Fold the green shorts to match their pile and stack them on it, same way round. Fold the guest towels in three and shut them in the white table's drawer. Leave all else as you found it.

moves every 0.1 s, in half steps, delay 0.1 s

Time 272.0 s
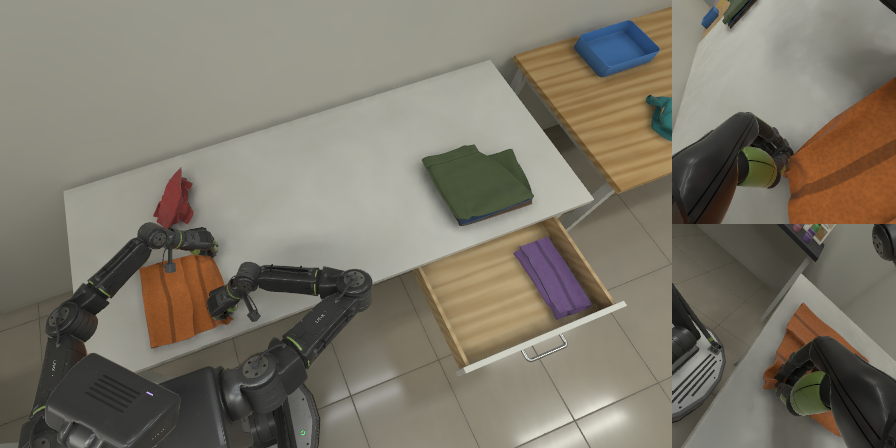C565 R414815321496600499407496463000t517546621i521558626m504553624r487551622l472552610e510759321 L392815370494600498407494464000t517446618i522440626m504452621r488449622l473447609e332758301

hold
R501500496t504532480 L495502497t503476484l500501500
R499494494 L493494495500500500500m500502499
R493482493499500496500 L489484494502500498500
R486470490501500494500r500498499 L486472492503500493500
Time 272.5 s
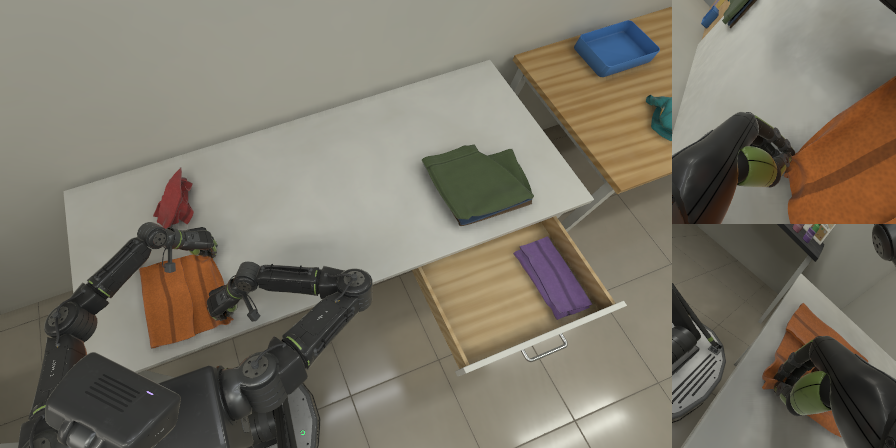C565 R414814321497600499407497463000t517546621i521558626m504553624r487551622l472551610e510759321 L391815369494600497407494464000t518446619i523440627m504454621r488450622l472448609e332758301

R482462489501500494500m500490495 L482464493504498491500i496528487
R479460488501502496500 L480460491505498493500t503476484r500501500
R475462488501500496500 L478462490503500495500
R471462487501500496500i498473488 L476464490501500496500
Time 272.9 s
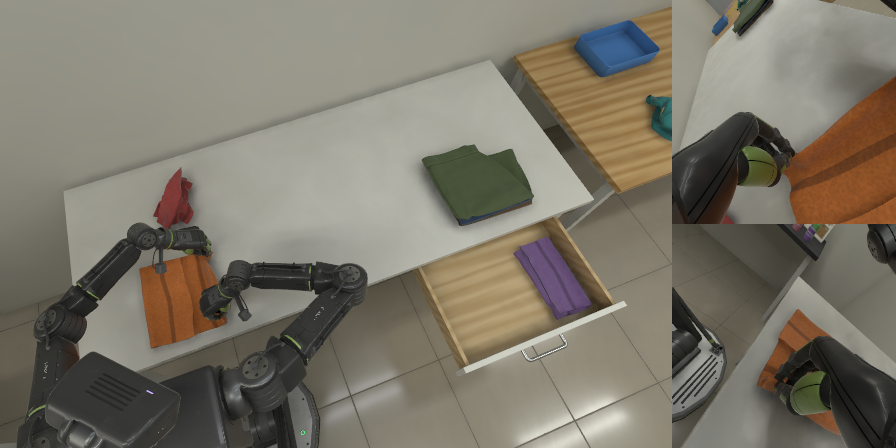C565 R411807320500600500407500464000t517546621i521558626m502552624r487550622l472551610e507757324 L388809368499600500407499463000t517446619i523440627m504455620r488450622l472448609e325757299

R467464488501500496500l500499500 L472470489501500496500
R465470486 L469474487501500496500t503476483
R463474485501500496500t504533479 L467478486503500495500
R462478483502500491500 L465480486503500493500
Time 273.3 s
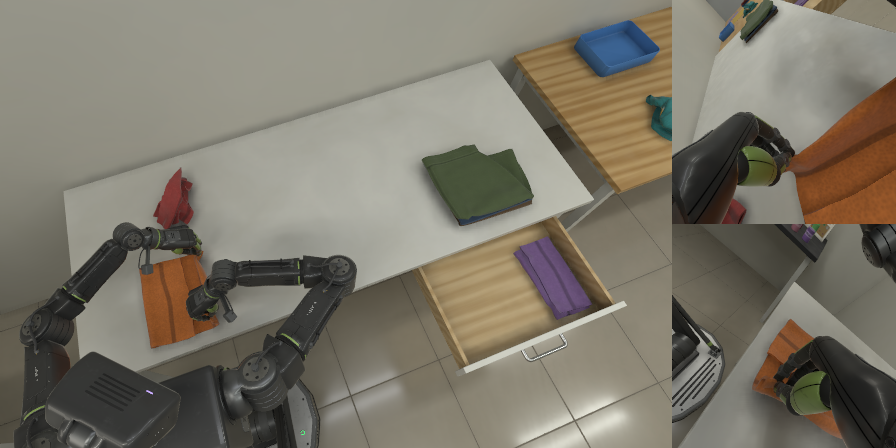C565 R404800318503600501407503464000t517545622i522557626m502552624r487549621l472551610e499757330 L383802366502600501407502463000t517445619i523440627m504455620r488451622l472448609e319756296

R458482481504500491500 L463484485502500491500
R456486480504500491500 L461486485504500489500e462502472
R456490480504500491500 L461490485504500489500
R456492480504498491500 L461494485504500491500
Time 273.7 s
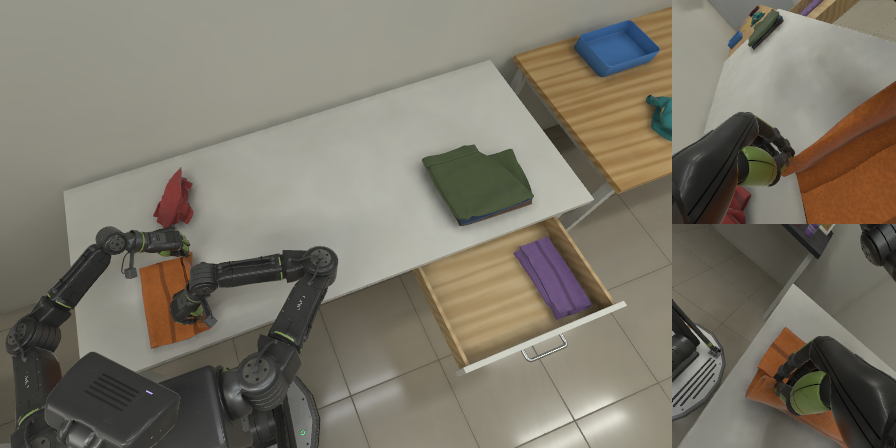C565 R396797315509600503407510464000t517545622i522557626m502552624r487549621l472550610e486756336 L376799364508600504408509463000t517445619i523440627m504455620r488451622l472448609e311756291

R456498482504498489500 L461500485504500491500
R458506481504500491500e432492515 L461502485504500491500
R458512481504500491500 L463508485502500491500
R458514481502500491500 L465512484502500489500
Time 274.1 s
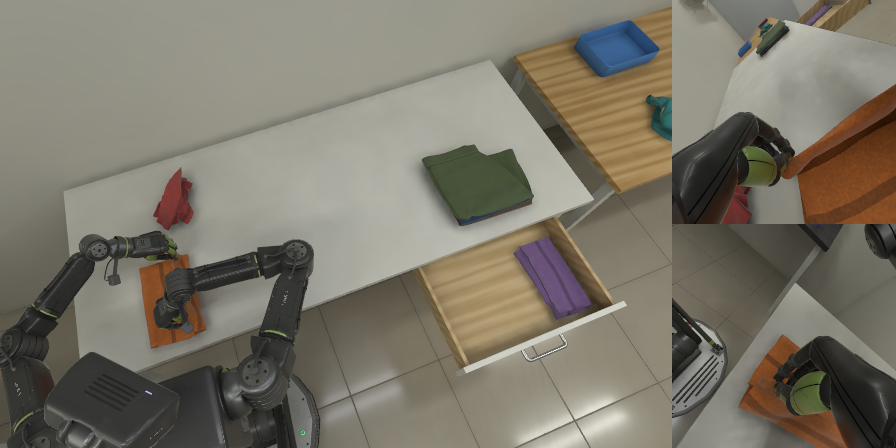C565 R386797311517598506408518464000t517545622i522557626m502552624r487549621l472550610e471755341 L367799361515599507408516463000t517445619i523440627m504455620r488451622l472448609e304759284

R460518483502500491500 L465514486504500491500
R462520483504500491500 L467516488504500491500
R464524482504500491500 L469518487504500491500
R466528484505500493500 L472522489502500491500
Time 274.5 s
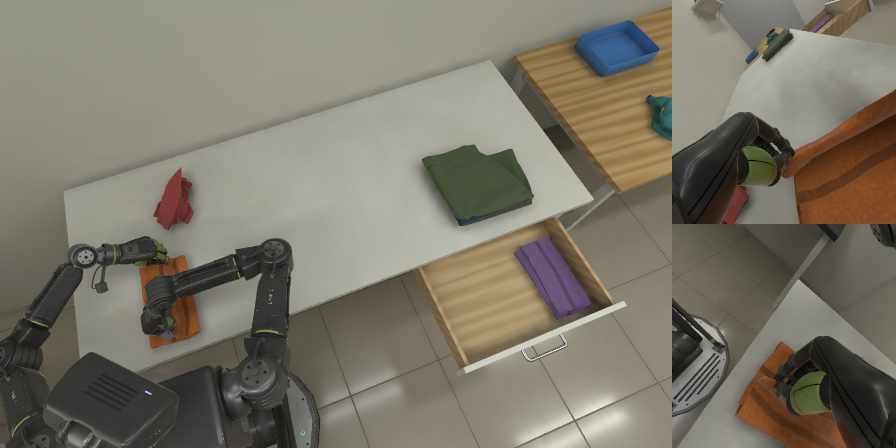C565 R378801308524597508410525464000t517545622i522557626m502552624r487549621l472550610e457755342 L360802358522597509410524464000t517445619i523439627m504455620r488451622l472448609e300763278

R471530487505500493500 L476524490502500491500
R477530488503500493500 L480526491502500491500t503476484
R484528491503500493500 L484524493503500493500
R491522494503500495500 L491520496503500495500
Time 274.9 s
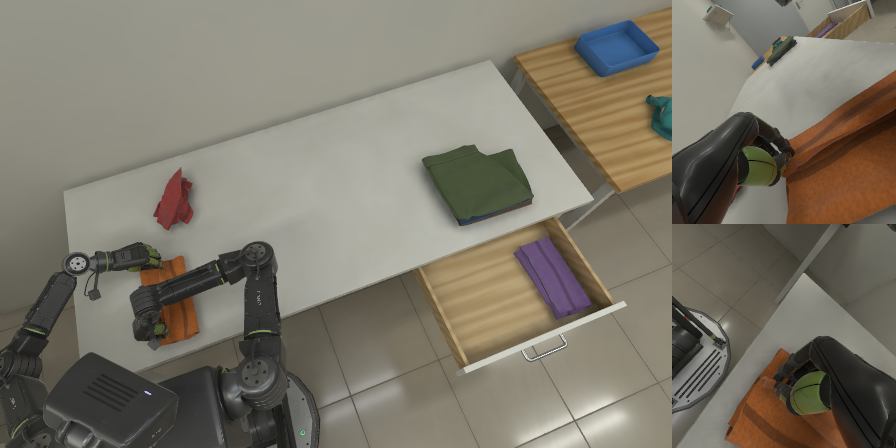C565 R371807306530595511412532465000t517545622i522557626m502552624r487549621l472550610e447757340 L354808356529595511412531464000t517445619i523439627m504455620r488451622l472448609e298768273

R497514494502500498500 L495514497t503475483i496530486m501502499r500501500l500502500
R501506496 Li496531486
L502500500500500500500m500502500
hold
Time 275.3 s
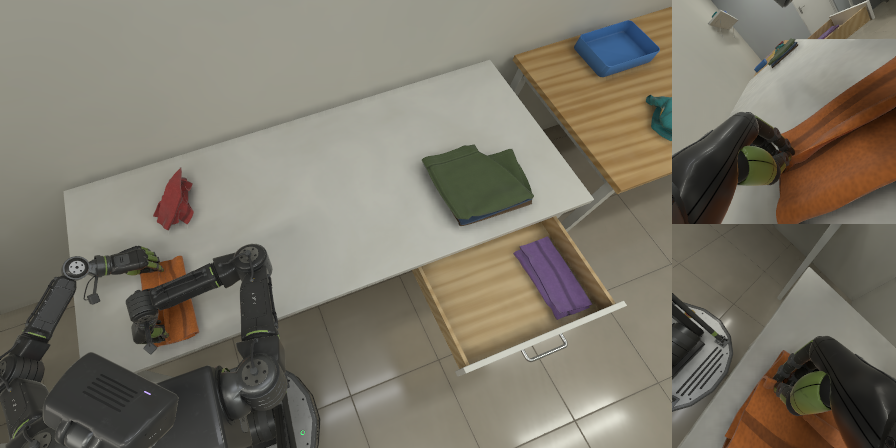C565 R369810305532594512412534466000t517545622i522557626m502552624r487549621l472550610e444759339 L353811356531594512413533465000t518444619i523439627m505455620r488451622l472450609e299771272

Lr500501500
R500498498 L502496500i496531486m500502499
L500496498t503474483
R495496497 L499494496
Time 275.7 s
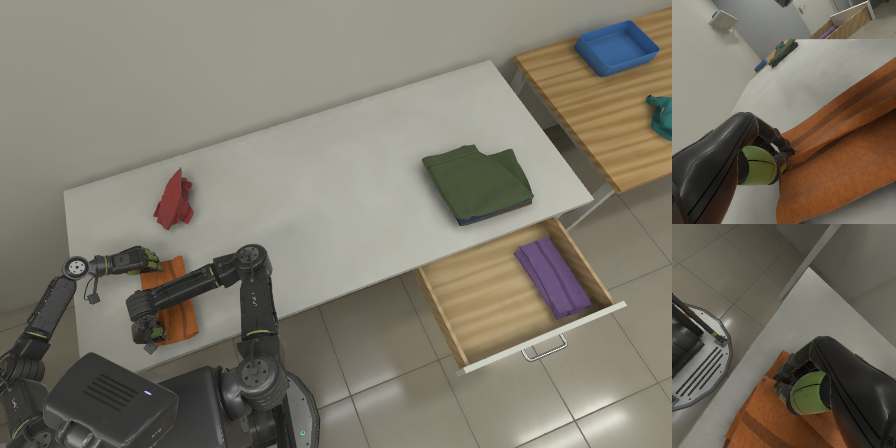C565 R369810305532594512412534466000t517545622i522557626m502552624r487549621l472550610e444759339 L353811356531594512413533465000t517445619i523439627m504457620r488452622l472450609e299771272

R493494495498498502500 L497494494500502502500i497532486l500501500
R491494494499498504500r500499500 L495494495t504474482
R491494496499500504500 L495494495498500502500
R491496496 L497494494498500502500i497533485
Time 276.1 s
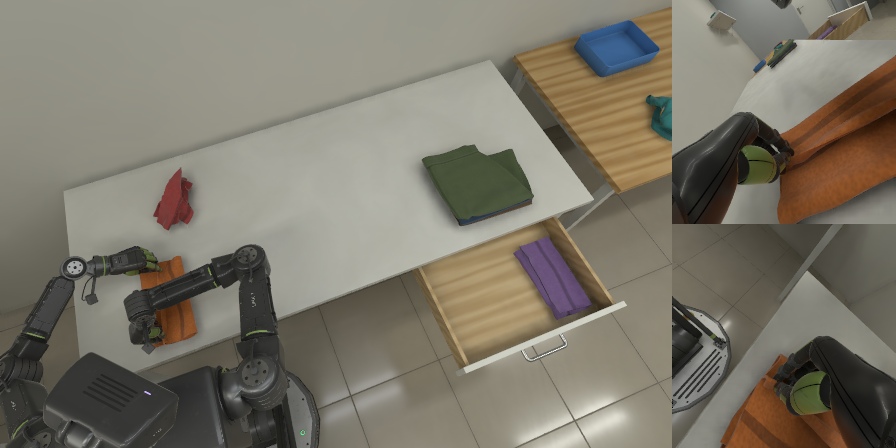C565 R367810305531594512412533465000t517545622i522557626m502552624r487549621l472550610e443759339 L352810355530594512412533465000t517444620i522439628m504457620r488453622l472451609e298770271

R493496497498500502500 L497494496m500502500
R498496498 L499496496
Lt506475483e498492502
R502498498 Li496524488
